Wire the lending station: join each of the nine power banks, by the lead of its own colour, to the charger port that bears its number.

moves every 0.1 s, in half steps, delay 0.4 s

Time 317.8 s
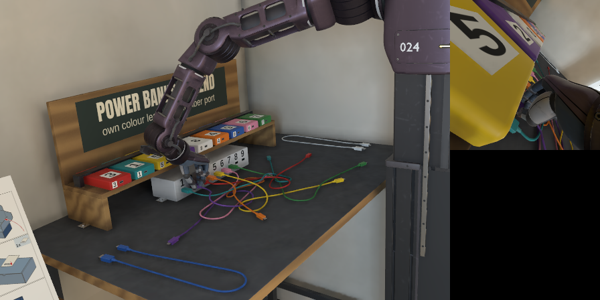C517 R472617552508599509561488578005t512532603i519553607m505545604r492536547l482535543e495524534

hold
hold
R491500505t505531484i497476490m499485492
R497500505t505528486i497478491m499487493
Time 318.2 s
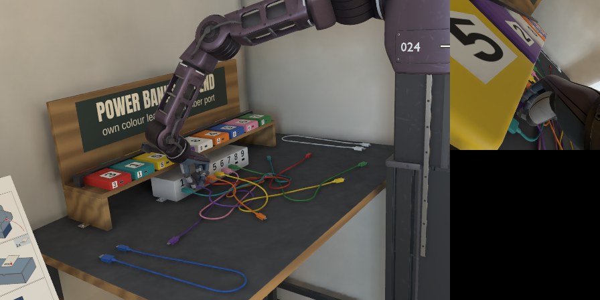C517 R472617552507600506562491578005t512532603i519553607m505546604r492536547l482535543e495524535

R500500502t504526488i497479492m499488494
R502498500t504525489i495480493m499489495
R500498502t502525489i494481493m498490495
Rt502524490
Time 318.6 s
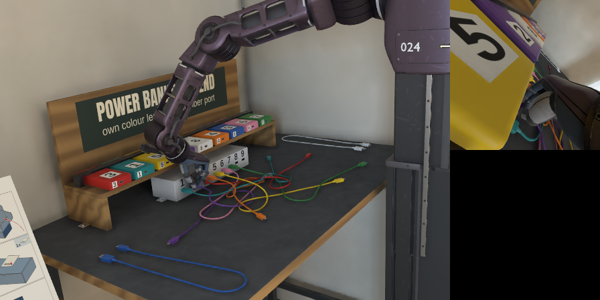C517 R472617552507600506562491578005t512531604i520553607m505545604r492536547l482535543e495523536

Ri496482493
Ri494483494
Rt502524490m498492495
Rt501517493i497488495m499496497r500500501l500500501
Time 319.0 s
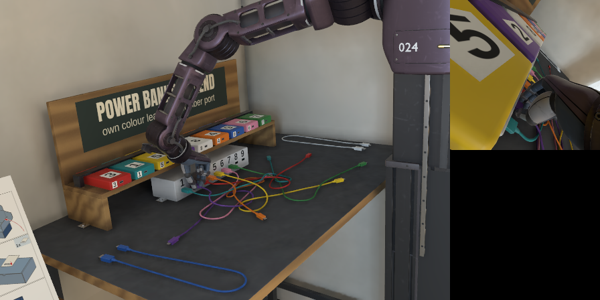C517 R473617552506600507562491578005t513529604i522552607m506544604r492536547l482535543e496522537

R502498500t500504498i499497498m500506500r500499503l501499504
Rt500494500i500504499m501511501r500499505l501497505
Rt500493500i499505499m500512502r500499504l501498506
Rt500493500i499505499m500512502
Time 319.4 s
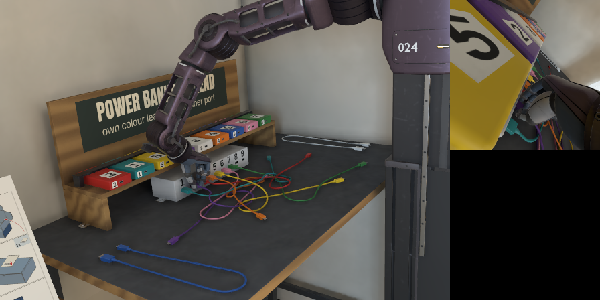C517 R473617552506600507562491578006t513529605i520552607m505544605r492536547l482535543e496522537

R502500498t500496500i500503499r500500502
Rt500499500i500501500m500501500
Rr500500502
hold
